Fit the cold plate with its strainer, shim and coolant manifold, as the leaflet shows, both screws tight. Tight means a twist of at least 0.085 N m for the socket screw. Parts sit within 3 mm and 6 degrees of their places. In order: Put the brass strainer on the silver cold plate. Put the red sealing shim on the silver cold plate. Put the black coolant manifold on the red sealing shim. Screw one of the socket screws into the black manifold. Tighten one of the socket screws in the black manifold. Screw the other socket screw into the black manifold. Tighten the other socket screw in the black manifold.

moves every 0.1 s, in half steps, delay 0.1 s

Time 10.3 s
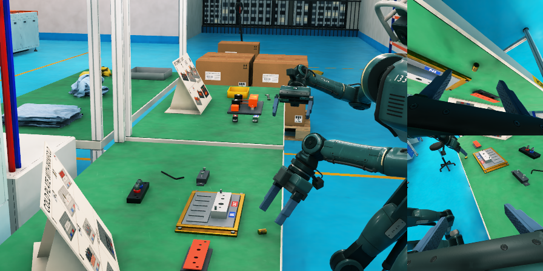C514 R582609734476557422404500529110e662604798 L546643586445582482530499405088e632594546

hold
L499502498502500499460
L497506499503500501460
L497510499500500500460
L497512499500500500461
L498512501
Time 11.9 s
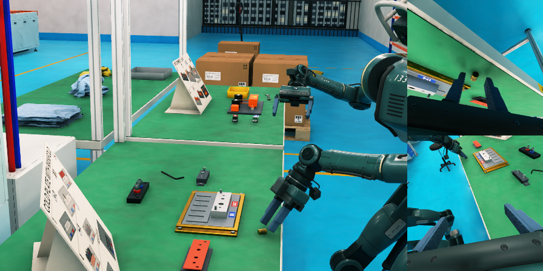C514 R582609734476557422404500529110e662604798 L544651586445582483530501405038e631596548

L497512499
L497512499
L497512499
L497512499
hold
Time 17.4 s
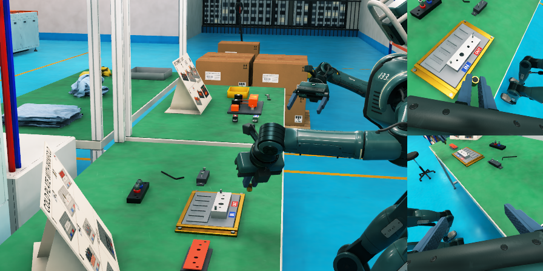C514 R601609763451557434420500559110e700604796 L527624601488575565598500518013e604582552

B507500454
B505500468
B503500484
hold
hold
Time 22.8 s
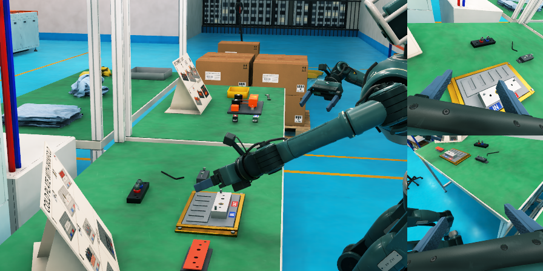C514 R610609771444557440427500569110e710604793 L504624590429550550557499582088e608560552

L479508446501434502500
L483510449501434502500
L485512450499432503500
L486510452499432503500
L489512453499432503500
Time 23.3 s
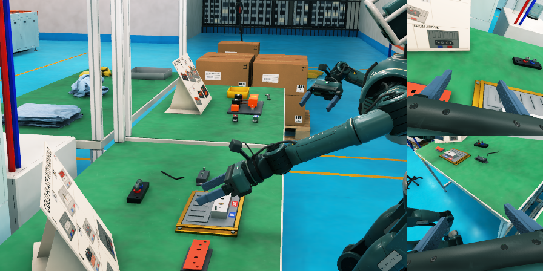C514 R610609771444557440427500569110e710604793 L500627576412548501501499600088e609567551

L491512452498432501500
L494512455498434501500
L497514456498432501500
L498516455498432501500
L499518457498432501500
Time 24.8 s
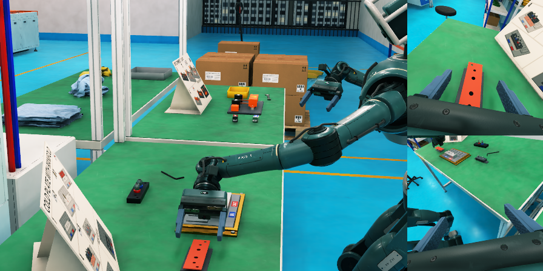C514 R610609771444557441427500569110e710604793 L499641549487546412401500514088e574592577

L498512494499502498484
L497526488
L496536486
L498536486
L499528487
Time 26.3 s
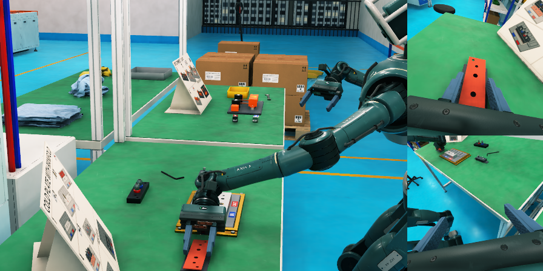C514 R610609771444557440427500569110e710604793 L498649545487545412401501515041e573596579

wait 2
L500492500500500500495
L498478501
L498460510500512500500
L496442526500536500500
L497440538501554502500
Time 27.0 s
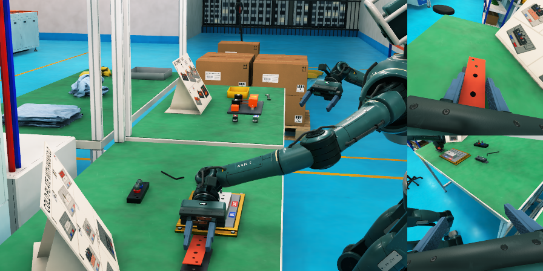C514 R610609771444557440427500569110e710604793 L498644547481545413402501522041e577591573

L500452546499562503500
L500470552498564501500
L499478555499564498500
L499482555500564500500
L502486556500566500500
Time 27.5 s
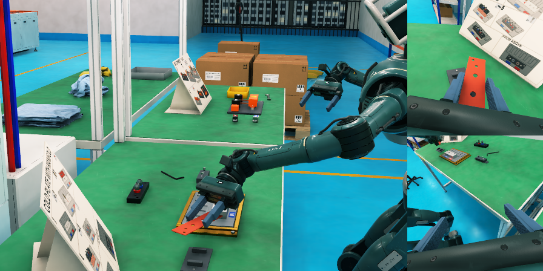C514 R610609771444557440427500569110e710604793 L498634560438545436429501570041e592579558

L504490555500566500500
L504490557500566500500
L507492558500564500500
L507492558500564500500
L510494559500564500500
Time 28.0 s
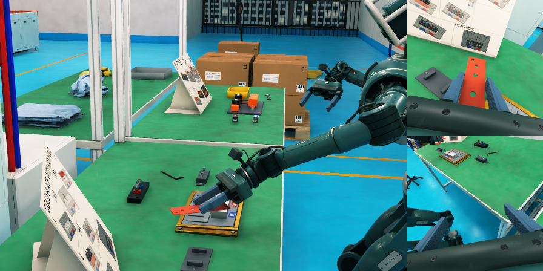C514 R610609771444557440427500569110e710604793 L499631575413545481480501598041e604569552

L511496558502566499500
L513498551502558499500
L510498539500544500500
L508500529500532500500
L506500526500528500500
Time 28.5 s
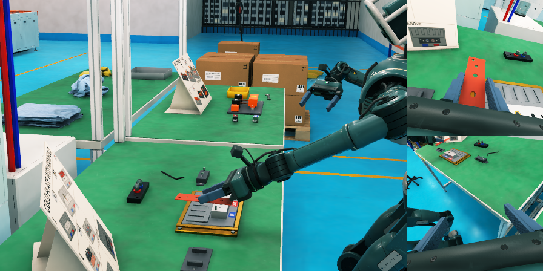C514 R610609771444557440427500569110e710604793 L501631588414545525528501596041e609568551

L506500526500528500500
L508500529500534500500e508536499
Re498502501 L511500532500538500500e500530500
L513498536500542500500
L514500544500548500500
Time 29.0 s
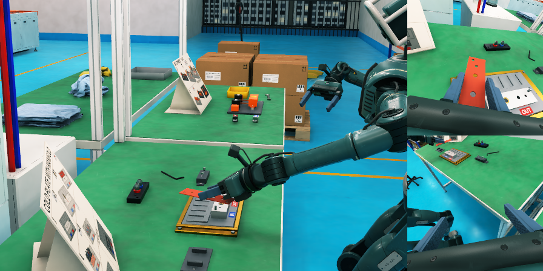C514 R610609771444557440427500569110e710604793 L504631595426546549555500583041e610576550

L518504549500558500500
L522504553500564500500
L524504553500564500500
L526508552502564499500
L528512551502566499500
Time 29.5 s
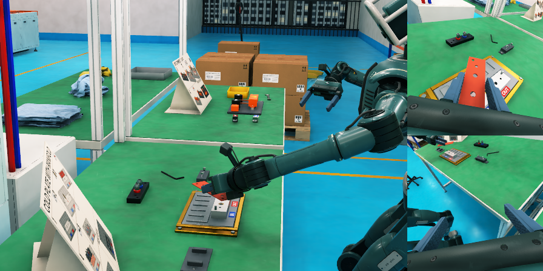C514 R610609771444557441427500569110e710604793 L509632608461546580590500544041e595575556

L527516549500566500500
L528520547500564500500
L524524537500552500500
L518528527502538499500
L510520513502520499500
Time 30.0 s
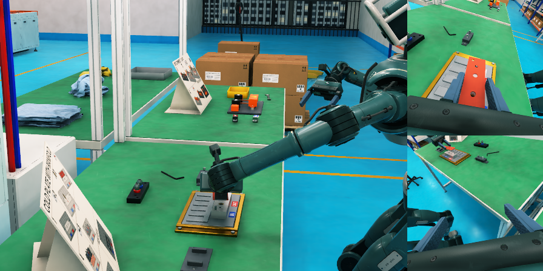C514 R610609771444557441427500569110e710604793 L515637619507546589600500492041e576578571

L504510505500508500500
hold
L500500500
hold
L499502498499500498500
L498504496497500499500
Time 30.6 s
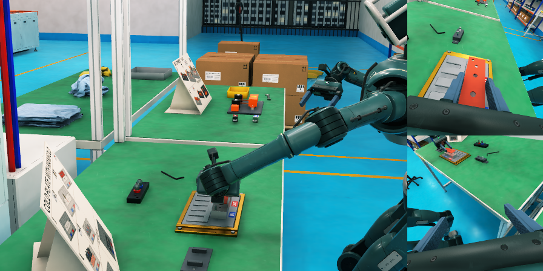C514 R610609771444557440427500569110e710604793 L516639620513545588599500485041e575579573

L497506499497500497500
L497506499
L499508498
L499508498
L500508500500502500500
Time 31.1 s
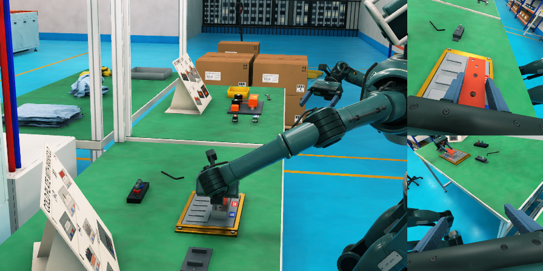C514 R610609771444557441427500569110e710604793 L515641620514546587599498485041e574580574

L501510502
L501512502
L500500500
hold
hold
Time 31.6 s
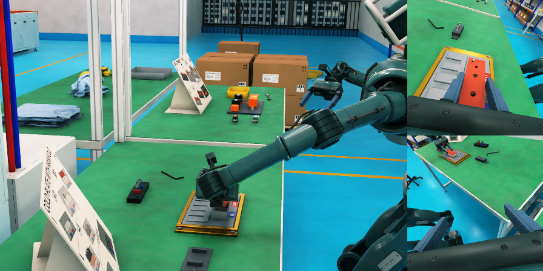C514 R610609771444557441427500569110e710604793 L515642620515547587599498484041e573580575

hold
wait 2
L499492498
L499486498500498500500
L500488500
hold
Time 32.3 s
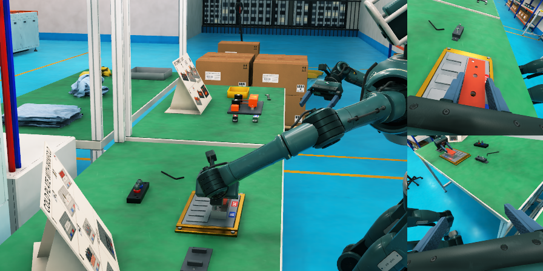C514 R610609771444557440427500569110e710604793 L515640620514547587599498485041e574579574

hold
hold
hold
L499502498504502500500
L499502498506502500500
L500504500
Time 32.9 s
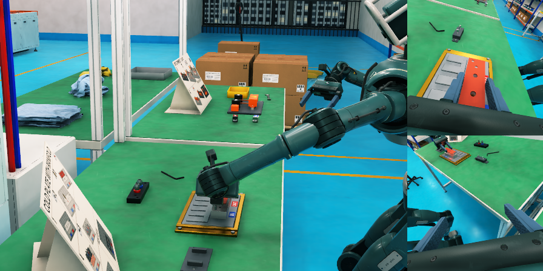C514 R610609771444557441427500569110e710604793 L515640619515545588599499484041e573581575

L500502500504500498500
L500502500
L500506500
L500508500
L500510500
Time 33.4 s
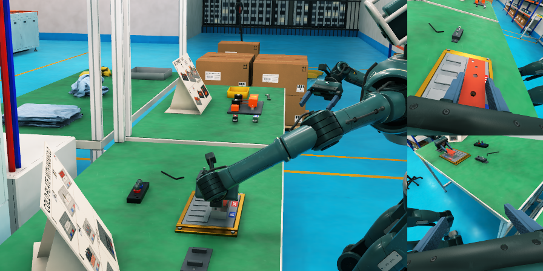C514 R610609771444557441427500569110e710604793 L515641619515543589599498484041e573582576

L500512500
L500500500500500500500
hold
hold
hold
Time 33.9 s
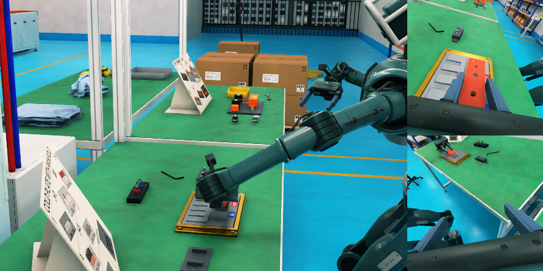C514 R610609771444557440427500569110e710604793 L515642620515543589599498484041e573582576

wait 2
L500500500498500501500
L500492500
L500486500
hold
L500496500
hold
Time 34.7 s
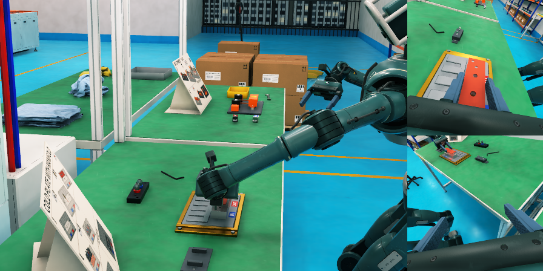C514 R610609771444557441427500569110e710604793 L515640620515543589599499484041e573581575

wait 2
L500502500502498499500
hold
L502502499
L502502499
hold
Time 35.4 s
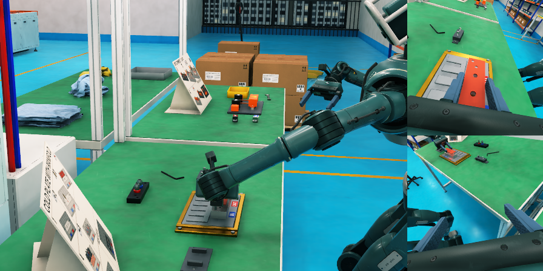C514 R610609771444557441427500569110e710604793 L516640620514543589599498485041e574581574

L500504500
L500508500
L500512500
L500512500
L500512500
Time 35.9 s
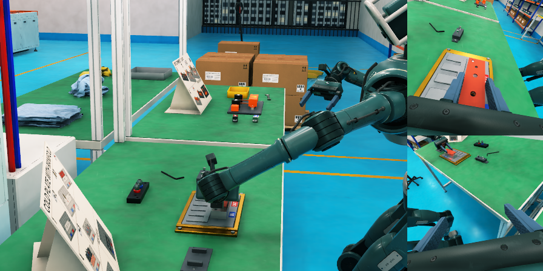C514 R610609771444557441427500569110e710604793 L516642620514542589599498485041e573582575

L500498500500500500500
hold
hold
hold
hold
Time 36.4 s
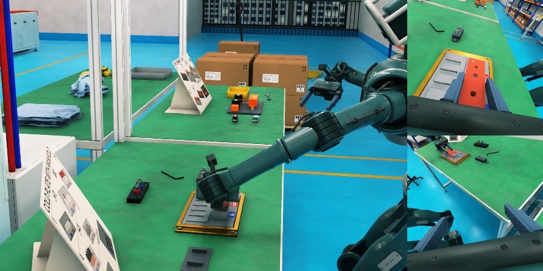C514 R610609771444557440427500569110e710604793 L516642620514542589599498485041e573582575

hold
L499490498
L499484498
L500486500
hold
hold
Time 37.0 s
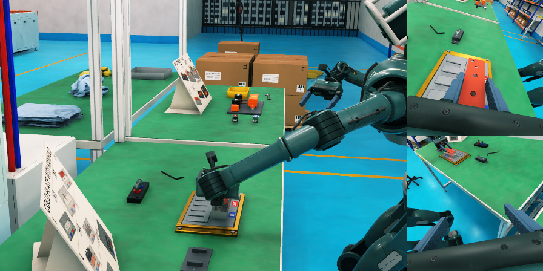C514 R610609771444557441427500569110e710604793 L516640620514542589599499485041e574581574

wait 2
L500502500502500499500
hold
L500504500
hold
L500504500
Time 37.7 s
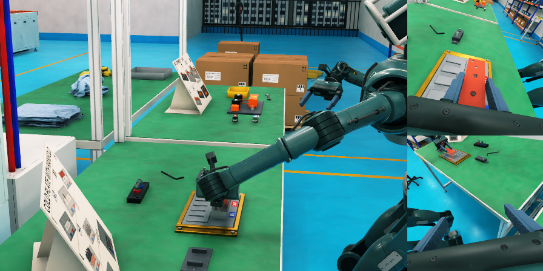C514 R610609771444557441427500569110e710604793 L516640620515542590599498485041e573582575

L500506500
L500508500
L500510500
L500512500
L500512500
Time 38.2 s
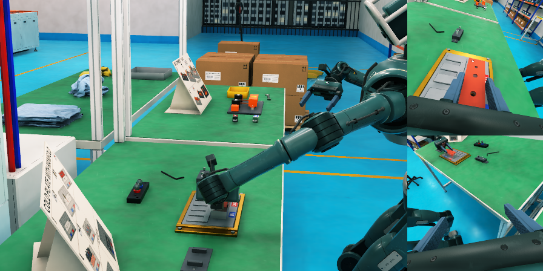C514 R610609771444557441427500569110e710604793 L516642620515542590599498485041e573583575

L500510500
L500506500
hold
hold
L500500500500498500511
hold
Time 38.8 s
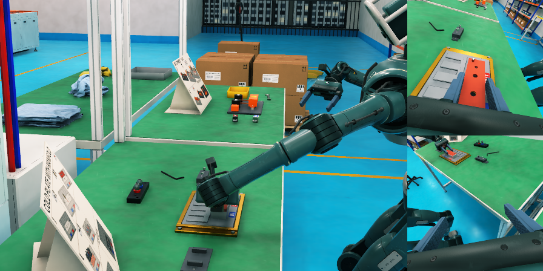C514 R610609771444557440427500569110e710604793 L516644620514542590599498485041e573584576

L500500500500500500500
hold
hold
hold
L500472500
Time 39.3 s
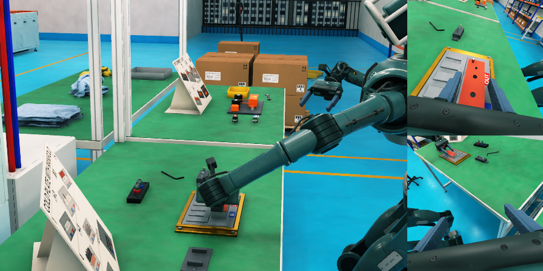C514 R610609771444557440427500569110e710604793 L516644620514542590599498485052e573584576

L502442499
L509412501498500501500
L522404506496500502500
L549422518491500504500
L572456526486500504500
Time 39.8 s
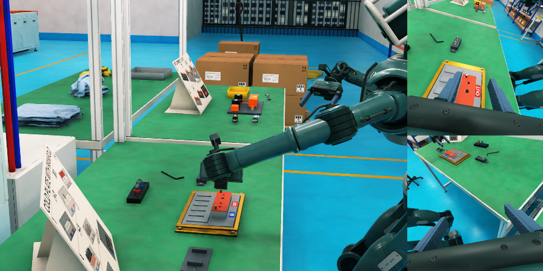C514 R610609771444557440427500569110e710604793 L521625622513545588599499486052e583575564

L574486525491500504500
L559504521494500502500
L531508513
hold
hold
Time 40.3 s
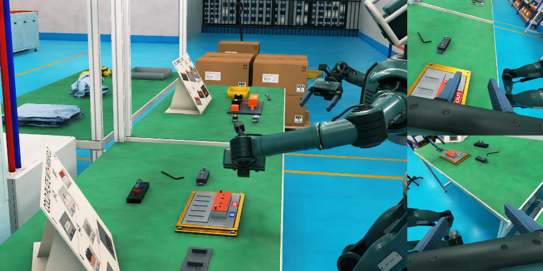C514 R610609771444557440427500569110e710604793 L533624626512550586599500486052e594574557

hold
R500496500 L502496499
R500484500e500484500 L502484499e500482500
R500466500e500466500 L500466500e498464501
R500452500e500454500 L498452501e498454501
R500446500e499452503 L500446500e502454499
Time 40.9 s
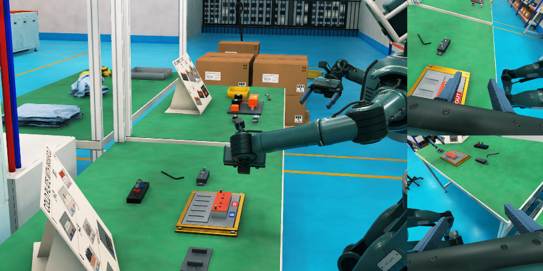C514 R610604771443557441427500569110e710598793 L533619626512550586599500486052e594569557

R500450500e499452503 L502450499e502454499
R500456500e500456500 L500454500e500456500
R500458500e500458500 L500458500e500458500
R500462500e501460497 L500464500e498458501
R500476500e503468497 L500476500e496464502
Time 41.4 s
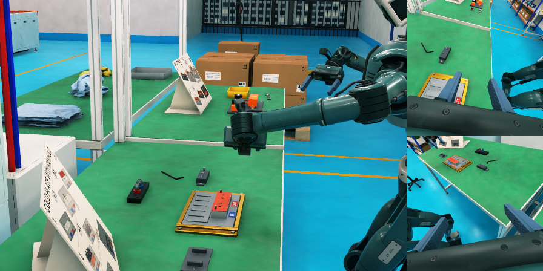C514 R610592771444557441428500569110e710587794 L533606626512550586599500486052e594557557

hold
hold
R500500500
hold
hold
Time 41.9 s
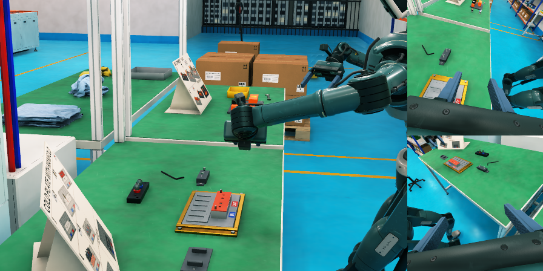C514 R610590771444557440427500569110e710585793 L533604626512550586599500486052e594555557

B501501499
B502505496
B505511492
B508516488
B511521485
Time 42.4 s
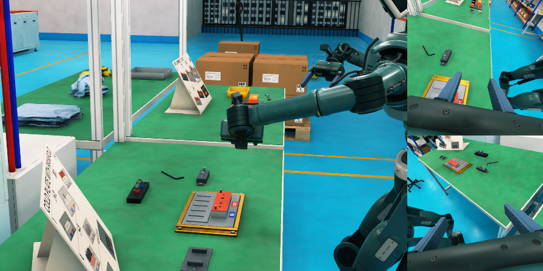C514 R609590770442557442429500570110e709585789 L529604626514550586599500484052e588555556

B513526482
B515530478
B516533476
B518535474
B519537473
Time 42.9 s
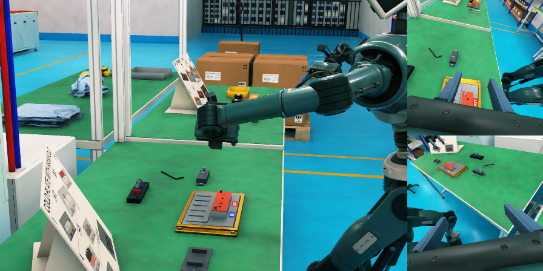C514 R603590763438557446435500576110e705585775 L512604626521550584597500476052e566555551

B519537472
B519537473
B518536474
B517534475
B515531477
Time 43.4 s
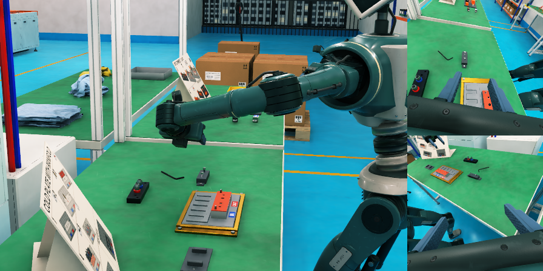C514 R595590755433557453442500582110e698585757 L491604628529550582594500466052e537555548

B514527480
B512523483
B509518487
B506513490
B504508494
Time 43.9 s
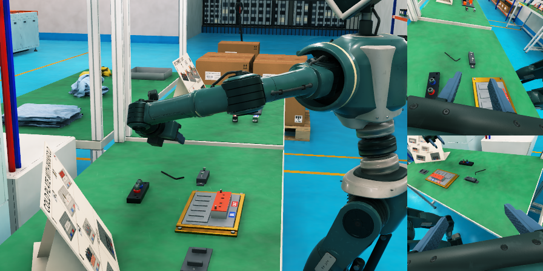C514 R590590751430557457447500585110e693585747 L479604631534550580592500461052e521555548

hold
L501500502
hold
hold
hold
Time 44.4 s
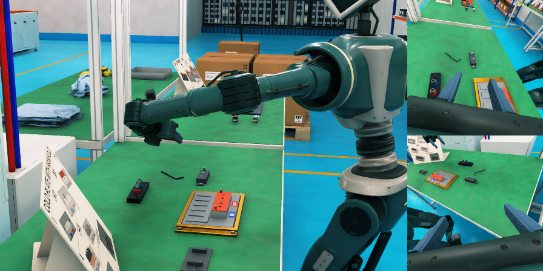C514 R590590751430557457448500585110e693585747 L478604631534550580592500461052e520555548

L480514515500496500536
L459530530498492501500
L437550542496484502500
L428566545494478502500
L428578545493474503500
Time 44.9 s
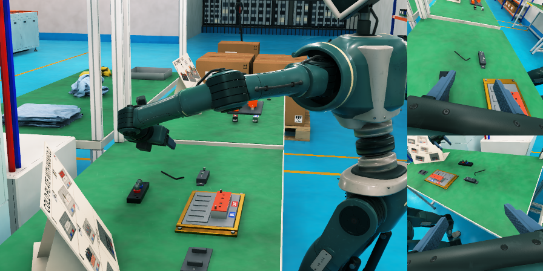C514 R590590751430557457448500585110e693585747 L467613638526552582595500470083e511555558

L431586547492472501500
L440592543492472501500
L452592540494476502500e472534562
L470578532496484502500
L484560524496490502500
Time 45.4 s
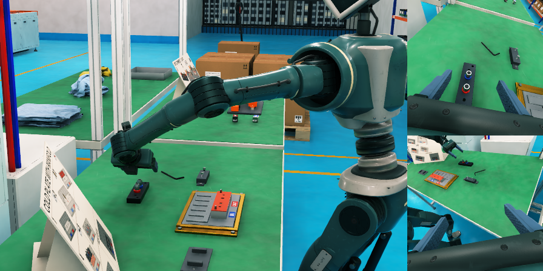C514 R590590751430557457448500585110e693585747 L453636649509557582599500490088e503563574

L494534511
hold
hold
hold
L499512507500500500484
L498524512
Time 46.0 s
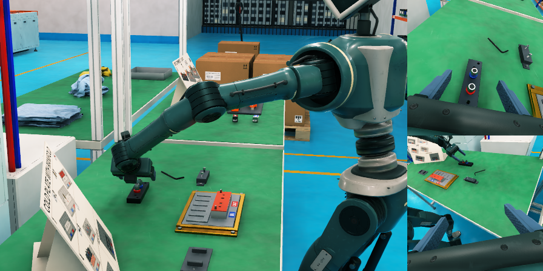C514 R590590751430557457448500585110e693585747 L452640650506558582600500492088e502566577

L500534515502502499500
L501538513
L502538514
L502536514
L501528513
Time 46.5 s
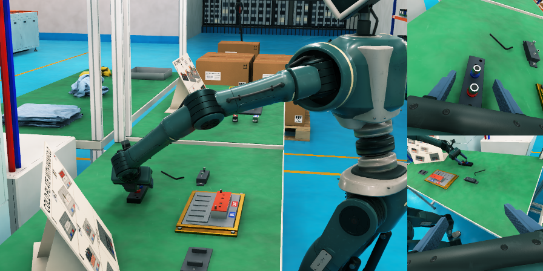C514 R590590751430557457448500585110e693585747 L452649654507557582600500491072e501573584

L500518506
L501510502
L500502500
hold
hold
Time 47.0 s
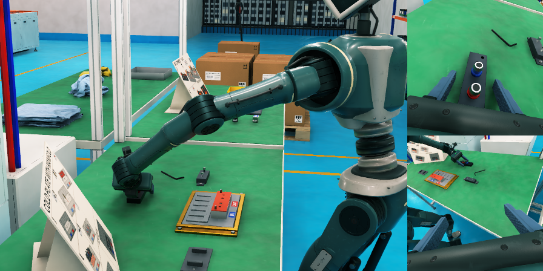C514 R590590751430557457448500585110e693585747 L452652655507557582600500491072e501575585

L500500500500500500460
L500500500500500500460
L500500500500500500460
L500500500500500500460
L500500500500500500460
L500500500500500500460
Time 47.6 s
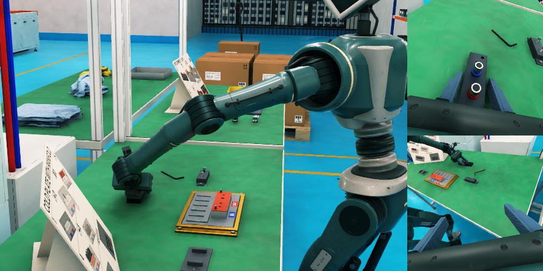C514 R590590751430557457448500585110e693585747 L452652655507557582600500491042e501575585

L500500500500500500490
L500500500500500500490
L500492500500500500490
L500480500
L496456495500488500500
L489432485500466500500
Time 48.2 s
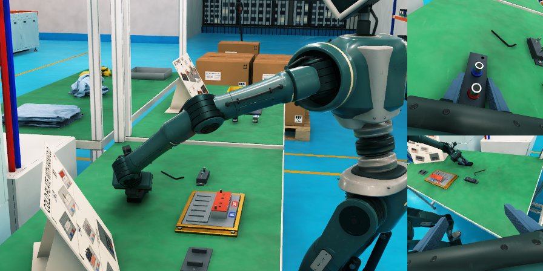C514 R590590751430557457448500585110e693585747 L452650655507557582600500492041e502572582

L485424474500448500500e520434409
L484438468500440500500e528448417
L486458467502438499500e531466430
L487468464502438499500
L486472462500438500500
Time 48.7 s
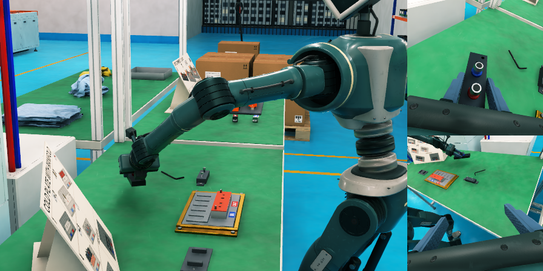C514 R590590751430557457448500585110e693585747 L448636648467557575591500541041e509559561

L486476461500436500500
L485480459500436500500
L486482456500436500500
L488482455500436500500
L489484453500436500500
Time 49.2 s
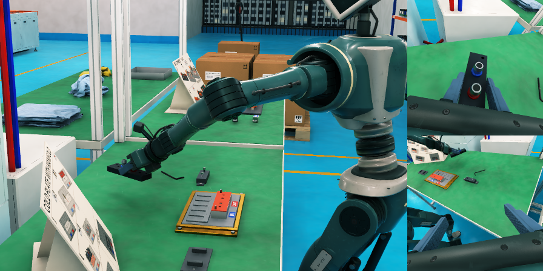C514 R590590751430557457448500585110e693585747 L445630637431557545554500584041e513560556

L491486452500436500500
L492488449500436500500
L494490448498436501500
L495490448498436501500
L495490448500436500500
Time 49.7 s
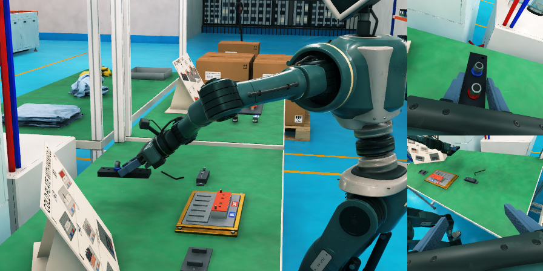C514 R590590751430557457448500585110e693585747 L443627624418557499499500600041e509561562

L496490445500436500500
L498492438500434500500e479500539
L500492433500434500500
L499492435500444500500
L499496440500460500500
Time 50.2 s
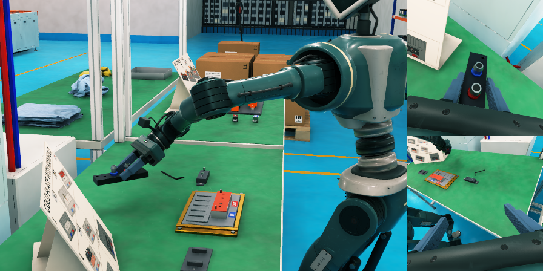C514 R590590751430557457448500585110e693585746 L443625608432558455444499583041e505562570

L498498455498478501500
L501498476498490501500
hold
hold
hold
